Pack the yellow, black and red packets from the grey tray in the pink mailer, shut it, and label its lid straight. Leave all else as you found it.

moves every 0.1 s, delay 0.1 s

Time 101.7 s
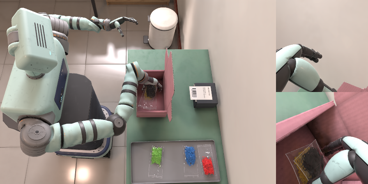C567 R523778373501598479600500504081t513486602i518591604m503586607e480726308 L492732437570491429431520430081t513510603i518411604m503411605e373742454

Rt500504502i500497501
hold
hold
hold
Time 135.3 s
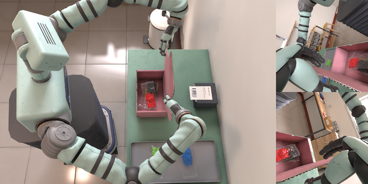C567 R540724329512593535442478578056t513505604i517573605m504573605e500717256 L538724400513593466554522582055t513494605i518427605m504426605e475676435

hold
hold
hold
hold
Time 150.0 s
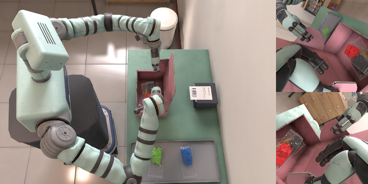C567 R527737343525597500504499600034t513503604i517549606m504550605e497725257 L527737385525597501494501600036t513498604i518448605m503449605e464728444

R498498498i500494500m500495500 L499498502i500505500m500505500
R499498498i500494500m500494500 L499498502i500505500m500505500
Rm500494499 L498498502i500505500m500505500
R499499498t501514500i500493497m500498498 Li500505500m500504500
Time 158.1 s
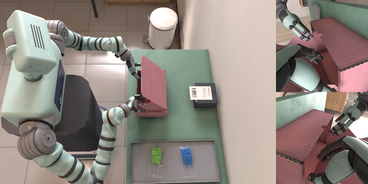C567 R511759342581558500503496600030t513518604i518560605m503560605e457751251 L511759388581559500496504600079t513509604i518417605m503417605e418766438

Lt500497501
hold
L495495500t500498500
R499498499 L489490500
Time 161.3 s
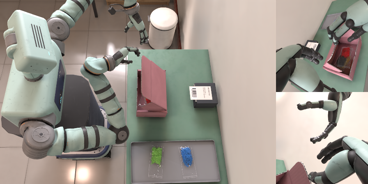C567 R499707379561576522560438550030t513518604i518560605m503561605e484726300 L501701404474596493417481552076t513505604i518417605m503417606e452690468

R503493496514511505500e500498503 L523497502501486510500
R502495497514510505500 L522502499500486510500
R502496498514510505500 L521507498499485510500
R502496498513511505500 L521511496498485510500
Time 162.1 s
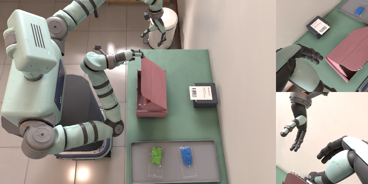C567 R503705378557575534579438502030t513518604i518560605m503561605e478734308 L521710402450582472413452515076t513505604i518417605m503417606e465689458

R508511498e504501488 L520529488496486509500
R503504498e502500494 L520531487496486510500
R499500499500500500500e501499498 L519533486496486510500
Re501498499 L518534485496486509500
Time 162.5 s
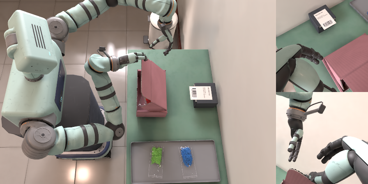C567 R506709378558574534579438500030t513518604i518560605m503561605e478735305 L530723396445571456420439501076t513505604i518417605m503417606e472696451

L518535485495486509500
L518536484495485509500
L518536484495485510500
L518536483495486509500
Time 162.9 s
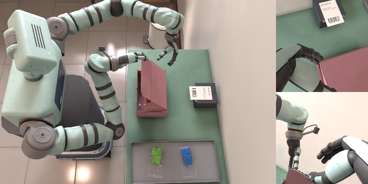C567 R506709378558574534579438500030t513518604i518560605m503561605e478735305 L540740389447557437434426489076t513505604i518417605m503417606e477704443

L515535481496487509500
L511533480496488508500
L503525478497491505500
L494514477
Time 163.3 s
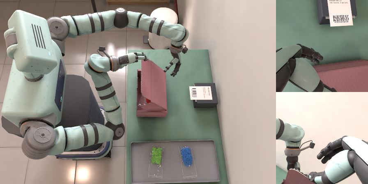C567 R506709378558574534579438500030t513518604i518560605m503561605e478735305 L544753380452548427445418483076t513505604i518417605m503417606e481711433

L491506483
hold
L498499498
hold
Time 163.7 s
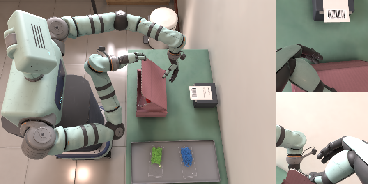C567 R506709378558574534579438500030t513518604i518560605m503561605e478735305 L543754377452548427444419483076t513505604i518417605m503417606e480713433

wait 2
L498498498
R498498498
L499498498
R499498498
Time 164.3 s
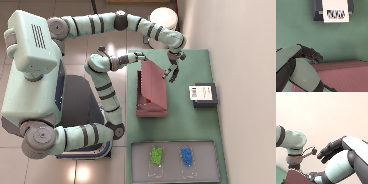C567 R506709378558574534579438500030t513518604i518560605m503561605e478735305 L543754377452548427444419483076t513505604i518417605m503417606e481713433

hold
hold
R497505500500500499500t500503500i500497500m500496500 L494498500500500498500
R497512500500500498500t500504500i500496500m500495500 L490498500500500495500
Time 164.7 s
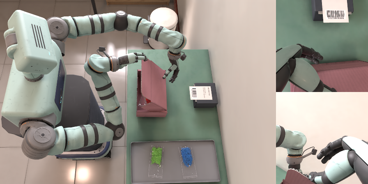C567 R506709378558574534579438500030t513518604i518560605m503561605e478735305 L543754377452548427444419483076t513505604i518417605m503417606e480713435

R499514500500501498500t500504500i500496500 L489498500500500494500
R503513500501501498500t500504500i500496500m500495500 L489499499499500495500
R506512499t500504500i500496500m500495500 L493499499499500497500
R507511498i500496500m500495500e506495487
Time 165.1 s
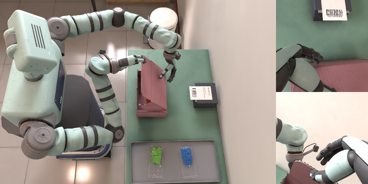C567 R506715378561572534577436499020t513523604i518555605m503555605e478737301 L539754377456551426438424484076t513505604i518417605m503417606e476714441

R504506498500500498500t500503500i500496500m500495500e506494490 L499498499
R499501499499499496500t500503500i500496500m500495500e503496493
R497499500500499495500t500504500i500496500m500495500
R497499499500500494500t500504500i500495500m500495500
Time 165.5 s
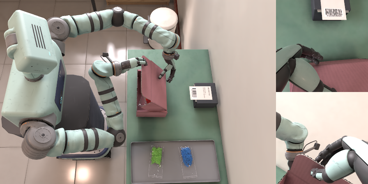C567 R508718378563569534574433500011t513526604i518550605m503549605e480735298 L539754377456551426437424484076t513505604i518417605m503417606e476714441

R498500499500500494500t500504500i500495500m500495500
R498500499500500495500t500504500i500495500m500499500
R498500499500500495500t500504500i500495500
R497499499500500495500t500504500i500496500
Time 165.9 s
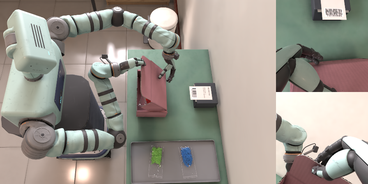C567 R508718378569564534568427500002t513531604i518546606m503545606e481735296 L539754377456551426437424484076t513505604i518417605m503417606e476714441

R497499499500500495500t500502500i500498499m500499500
R497501499500500493500t500509497i499492497m500496499
R494505499500500489500t502518492i498486493m501493496e504496494
R490508499500500484500t503525487i498483491m501492495e504496494 L499498499500500501500
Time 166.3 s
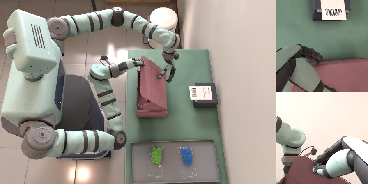C567 R507719378575556534560420500000t513532605i517543606m503544605e481734294 L539754377456551426437424484076t513505604i518417605m503417606e476714441

R489510499499500482500i500485492e502498495
R489511499499500482500i501485492m500495497e501499497
R490513500500500481500t502522489i499483491m500493496e500500498 L499498499
R492515500500500482500t502520490e499501499
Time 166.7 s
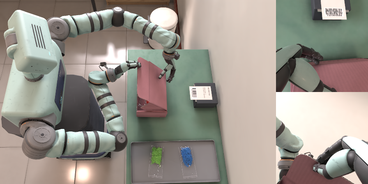C567 R503723378588534534536407500000t514535603i516545606m504544605e482734293 L539754377456551426438423484076t513505604i518417605m503417606e476714440

R495515499499500487500e498502500
R497516499499500492500e498504500
R500517499500500494500
R502517499500500494500 Lm499503500
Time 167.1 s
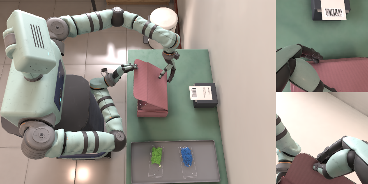C567 R500729378592517534518402500000t515536603i519545606m504545605e480736294 L539754377456551426438423484078t513505604i518417605m505413605e477714440

R504517499499501495500t500517492i497480490m500490496 Lm498505500
R507518499499501497500 Lm497507500
R509518499500500498500 Lm497510501
R511518500500500498500t500517492i497480491m499490495 Lm495513502
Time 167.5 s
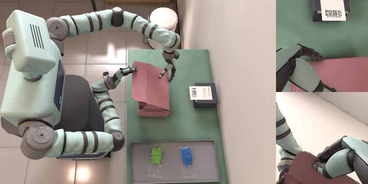C567 R500736378593509534510400500000t516538602i519547606m505546606e479739294 L539753377456552426437424484081t513505604i518417605m508407603e477714440

R512516500499501497500 Lm494517503
R509514499499501498500t501521490i498483492e499501503 Lm494516502
R505509499t503524488i498486493 Lm495513501
R503503499500500501500 Lm495512501
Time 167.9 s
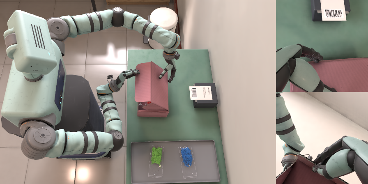C567 R503742378594504534504400500001t513533604i517544605m504548606e478740295 L539754377456551426437424484077t513505604i518417605m505414605e477714440

Lm495513501
hold
Lm497513501
hold
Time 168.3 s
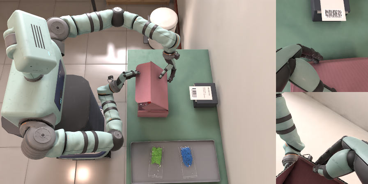C567 R503742378594503534504400500001t512533604i514544605m504548606e478740295 L539754377456551426437424484077t513505604i518417605m503415605e477714440

Lm497513500
hold
R504503499t503514494i502491496m500493497 L498499499
R506508498t500501500i500499500m500499500 L500500499501499500500m497514500
R508511497500499504500t500499500i499501500m500501500 L500499499501499499500
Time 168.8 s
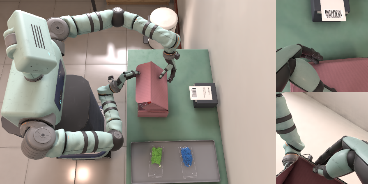C567 R504744378594504534504400500006t511530605i515545606m504551607e477740295 L540754377457552426436425484075t513505604i518417605m502418606e477714440

R508510498500499508500i499501500m500501500 L499499499
R508507499500500510500t501501499i499502499m500500499 Lm499509500
R508506499500501510500t501501499i499502499m500499499
R508506499501501511500t501501499i499504500m500499499 Lm500506500
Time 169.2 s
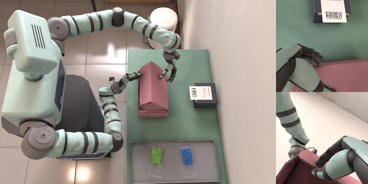C567 R506748378593514535514401500013t511526605i514547605m504556607e477741293 L540754377458553426436425483074t513505604i518417605m501421606e477714440

R509505499501500511500i499503500m500497498 Lm500505500
R507505499500500510500t501500499 L498498499500500500500
R504505499500500510500t500500499i500501500e502497498 L497499498500500498500m500503499
R501505499500500510500m500496499e502498498 L496499499500500496500m501502499
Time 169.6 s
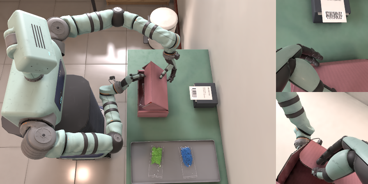C567 R509751378590527535529404500012t512528604i513549604m504555606e477741292 L540754377458553426435426483073t513505604i518417605m501422606e476715441

R498506499500500510500e499501498 L495500499500500494500m501500500
R496506499500500510500t500500501e498503498 L495500499500500492500m501499500
R495506499501500509500 L495500499500500491500m501498500
R495506499501500508500 L495501499500500490500m501496500
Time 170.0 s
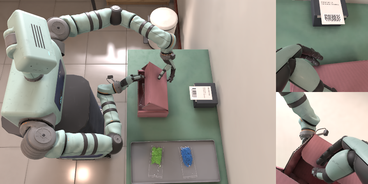C567 R508755378585540535543410500011t512527604i514548604m504553606e476742291 L539755377465558426427434483074t514505604i518417605m503421605e473716445

R495505499500500508500m500499500 L495501499499500490500t498499500m501496500
R495504499500500508500 L495501499499500490500m500496500
R495503499500500507500m500500501 L495501499500500490500m500498500
R495501499500500506500i500503501 L495502498500500490500t496498500
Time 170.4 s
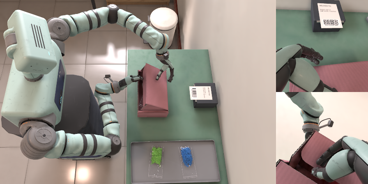C567 R505758378579550535553415500010t512528604i514548604m504552605e475744290 L537755377474562426418446483077t515506604i518417605m503417605e469719449

R496500499500500506500 L495503498500500490500
R495499499500500506500m500502501 L495503499500500490500t495497501
R494498499500500505500m500503501 L496503499500500490500
R490496500500500504500m500504501e499501501 L496503499500500490500t494497501
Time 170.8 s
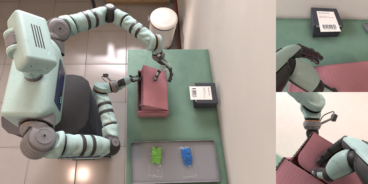C567 R503758378575557534561421501010t512528604i514549605m504551605e474746290 L536757377483565426411458484077t515507604i518417605m503417605e464722453

R482494500501500504500i500502500e496505503 L495503499500500489500
R478493500501500504500m500504501e492509503 L495504499500500489500t493496500
R478492500500500504500i501501500m499500500e491509503 L495504499500500489500
R481490500500500504500m500498499e492507504 L496503499501500489500t493496500
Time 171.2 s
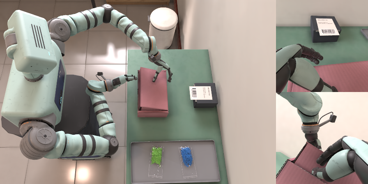C567 R495756378571562535566425500013t512528604i514551605m504555606e471749291 L535758377493567426405472484077t514506604i518417605m503417605e460726455

R484490499500500505500i502501500e493507504 L497504499501500489500
R488492499500500504500i502500500m500498499e494506503 L497504499500500489500t494496500
R493495500500500503500t501499500i502500500e496504502 L497504499500500490500
R496496500500500503500i502500500e498501502 L498504499500500490500
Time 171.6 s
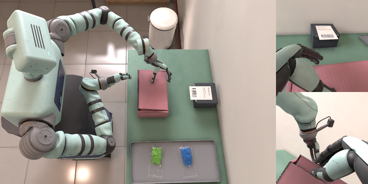C567 R489753378566566535570429500012t512527604i517551605m504552605e468752292 L534760377504567426402487483076t512505604i518417605m503417605e455731456

R497498499500500503500 L498504499500500491500
R497498499500500503500 L498503499500500491500
R498497499501500503500 L498503499500500491500
R498497499501500502500 L498503500500499493500t497497500
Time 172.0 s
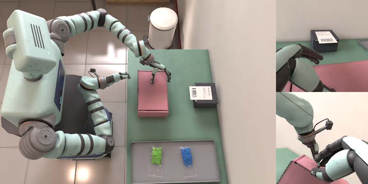C567 R488753378563570535574433500013t513527604i518551605m504552605e467753293 L534761376513566426401501483075t511504604i518417605m503417605e451736456

R499498499500500501500 L499502500500499496500
R499499499
hold
L500500499t497498501
Lt498498501
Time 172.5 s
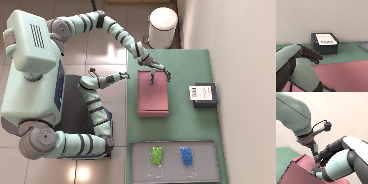C567 R488753378562570535575433500013t513527604i518551605m504552605e466753293 L534761377515566426402503483075t512505604i518417605m503417605e450737456

hold
R500499499
hold
Lt499498500
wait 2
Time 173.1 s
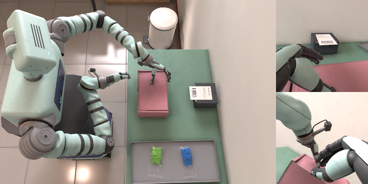C567 R488753378562570535575433500013t513527604i518551605m504552605e467753293 L534761377515566426402503483075t512504605i518417605m503417605e450737456

R506487493496497501500t500495500i500506500m500505500 L502489499t500496500i500506500m500505500
R514475485493493503500t500489500i500511500m500511500e521480483 L505478499501501499500t501491500i500512500m500511500
R519467479491491504500t500487500i500513500m500513500e527471475 L506478498504506497500t501490500i500513500m500512500
R521463477489489505500e528465472 L506484497507510494500t501490500i500512500m500512500
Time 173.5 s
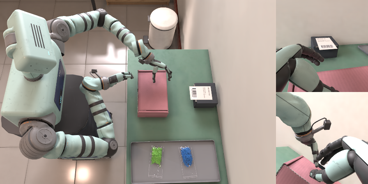C567 R494744373557575533576437513030t513518605i518561605m504561605e474745286 L536755376513567427401506487058t512497605i518427605m504426605e453732457

R521464477488488505500e527460469 L505488498509512492500t500490500m500512500
R520468478489487505500e523456466 L504491498509514492500t500490500i500505500m500505500
R519474480490487504500e518454464 L504492498509514492500t500497500i500504500m500505500
R519479482490486504500e511455464 L504492498509514491500t500497500
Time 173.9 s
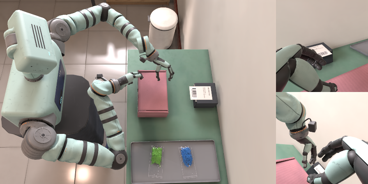C567 R504730362544585529574448542040t513513604i518565605m504566605e485727272 L538751376508577436403519512038t512487605i518436605m504436605e458724458

R518485483490486504500e505460465 L503493497509514491500i500501500m500501500
R517490484490486503500 L503494497509514492500t501490498i500506499m500503499
R517494485491485502500 L503495497509514492500t500498499i500501500m500501500
R517497486491485502500 L503494498510514492500
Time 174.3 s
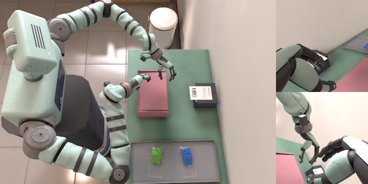C567 R511727357535590524566458562040t513513604i518565605m504566605e486711258 L540750375506583445409527532029t513481604i518439605m504438605e462717457

R518500487491485503500 L503494497510514492500
R518501488492485503500 L503494497509514492500
R517503489492485502500 L504494497509514492500
R518504490491484501500 L504495497509514491500
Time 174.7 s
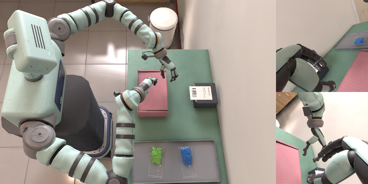C567 R519729352527594519551469581040t513513604i518565605m504566605e484703252 L542748375505590456422531555033t512484604i518438605m504438605e466715454

R519505491491484501500 L504495497509514491500
R519506493492485502500 L504495498510514492500
R520508494492485502500 L504495497510514492500
R521510495492484501500 L505496497509514492500
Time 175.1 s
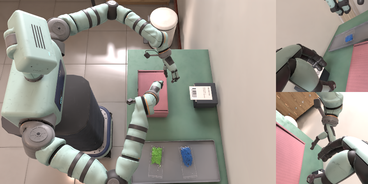C567 R528732348521597512530482593040t513513604i518565605m504566605e485699253 L545747374509595468441530575033t512484604i518438605m504438605e470714450

R521511495492484500500 L506496497509514492500
R521511496492484500500 L506496496509513492500
R520511496492485500500 L507496496509514492500
R517509497493486500500 L508496496509514492500
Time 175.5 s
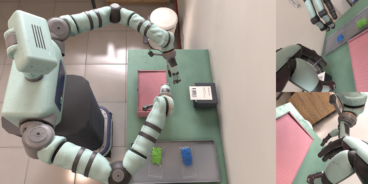C567 R538738346517598505507493600040t513513604i518565605m504566605e488701262 L548746373514597479462525589033t512484604i518438605m504438605e474714444

R509505498496492500500 L509496496509514491500
L510497496509514491500
L511498494509514492500
R499498499 L512499494509514492500
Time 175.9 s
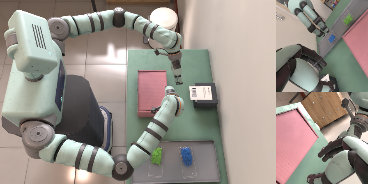C567 R541739346517598503500497600040t513513604i518565605m504566605e489702265 L554746372523597488486515598033t512484604i518438605m504438605e480712436

L511499495509514491500
L508500496509513491500
L506501496509513492500
L504501497509514492500
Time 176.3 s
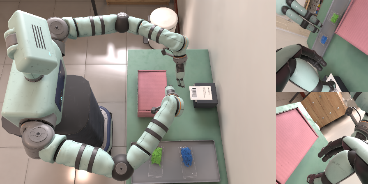C567 R541739346517598503500497600040t513513604i518565605m504566605e489702265 L559747370534594496511500599033t512484604i518438605m504438605e483710427

L503501498509514491500
L502501498509514491500
L501501498509514491500
L501502497509514491500
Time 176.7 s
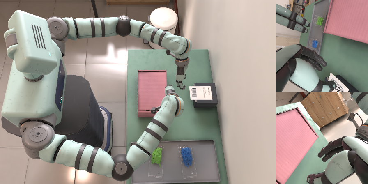C567 R541739346517598503500497600040t513513604i518565605m504566605e489702265 L561748369546589500531484594033t512484604i518438605m504438605e485709422

L500502498509513492500
L499502498509513492500
L499502499509514491500
L499502499509514491500
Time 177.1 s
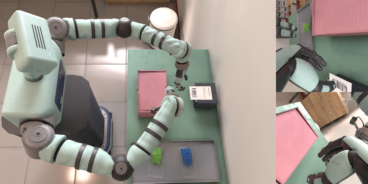C567 R541739346517598503500497600040t513513604i518565605m504566605e489702265 L562749369556583501545469584033t512484604i518438605m504438605e486709420

L498503499509514492500
L497503499509514492500
L497503500509513491500
L498503500509513491500
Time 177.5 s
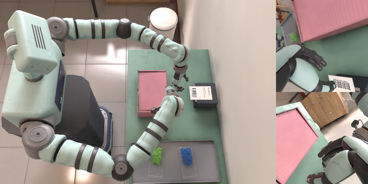C567 R541739346517598503500497600040t513513604i518565605m504566605e489702265 L562751368566575499556452567033t512484604i518438605m504438605e486710420

L498503500509514492500
L498503499509514492500
L498503499509514492500
L498503500509514492500
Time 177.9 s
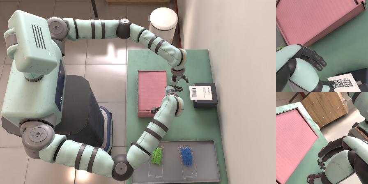C567 R541739346517598503500497600040t513513604i518565605m504566605e489702265 L562753368574567493562436546033t512484604i518438605m504438605e485711420

L498503500509514491500e500500501
L498503500509514491500
L498503500509514492500
L499504499508514492500
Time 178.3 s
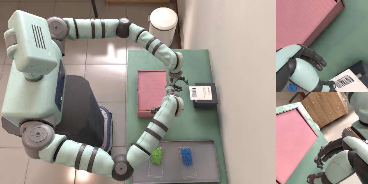C567 R541739346517598503500497600040t513513604i518565605m504566605e489702265 L562755368580558485560423522033t512484604i518438605m504438605e485711422

L500505499508513492500
L502506499508513492500
L508511497506509494500
L512515496503504497500
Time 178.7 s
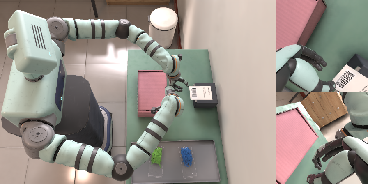C567 R541739346517598503500497600040t513513604i518565605m504566605e489702265 L565760366582552477553416502033t512484604i518438605m504438605e485714420

L508510497
L502502499
hold
hold
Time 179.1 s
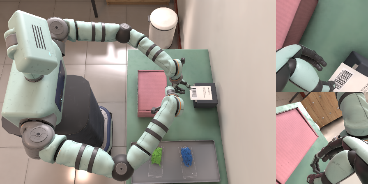C567 R541739346517598503500497600040t513513604i518565605m504566605e489702265 L567762366583551476553415501033t512484604i518438605m504438605e485715417

hold
L499499500
R498499500
hold
R498498501
